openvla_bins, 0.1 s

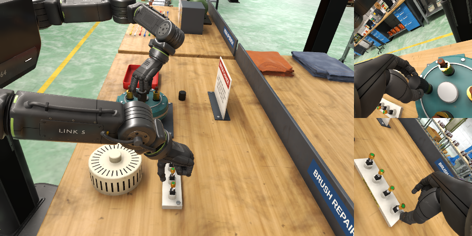R -5 133 625, -7 83 56, 90 -18 38, 30, tips 13 10 105, 12 69 105, 5 37 62, -9 33 56, -18 33 50. L -113 -82 852, -8 83 55, 73 -33 60, 23, tips 13 -21 104, 20 -58 105, 5 -57 104, -8 -34 53, -18 -33 48. Base. Camera 1435, 7 -82 -56

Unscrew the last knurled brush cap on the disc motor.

128 128 128 128 128 128 97 128 128 128 128 128 128 128 128 128 128 128 128 128 128 128 128 128 128 129 125 126 26 128 127 128 128 129 128 129 129 127 128 128 127 128 127 127 128 128 128
